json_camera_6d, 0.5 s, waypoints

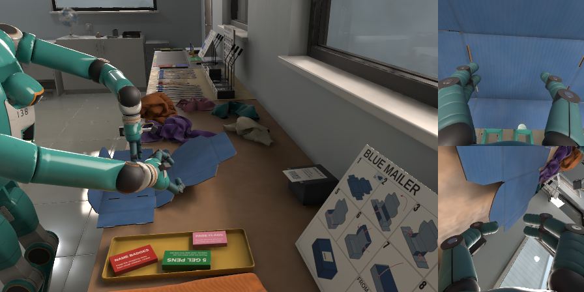R -128 77 1042, 34 2 94, -53 -82 21, 37, tips 0 -28 130, 12 26 131, -12 27 131. L -287 57 1246, 1 93 38, 17 37 -91, 106, tips 0 61 147, 12 -62 148, -12 -62 148. Base. Camera 576, 0 -93 -38
{"right": {"position": [-0.128, 0.077, 1.042], "rotation": [-0.777, 0.570, 0.267, -0.531, -0.822, 0.208], "gripper": 0.037, "thumb": [0.000, -0.028, 0.130], "index": [0.012, 0.026, 0.131], "middle": [-0.012, 0.027, 0.131]}, "left": {"position": [-0.287, 0.057, 1.246], "rotation": [0.985, -0.072, 0.157, 0.173, 0.371, -0.912], "gripper": 0.106, "thumb": [0.000, 0.061, 0.147], "index": [0.012, -0.062, 0.148], "middle": [-0.012, -0.062, 0.148]}, "base": [0.000, 0.000, 0.000]}

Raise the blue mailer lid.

{"right": {"position": [-0.127, 0.086, 1.051], "rotation": [-0.779, 0.568, 0.267, -0.528, -0.823, 0.209], "gripper": 0.028, "thumb": [0.000, -0.024, 0.130], "index": [0.012, 0.021, 0.131], "middle": [-0.012, 0.022, 0.131]}, "left": {"position": [-0.291, 0.044, 1.248], "rotation": [0.913, -0.150, 0.378, 0.407, 0.343, -0.847], "gripper": 0.116, "thumb": [0.000, 0.067, 0.146], "index": [0.012, -0.066, 0.146], "middle": [-0.012, -0.066, 0.146]}, "base": [0.000, 0.000, 0.000]}
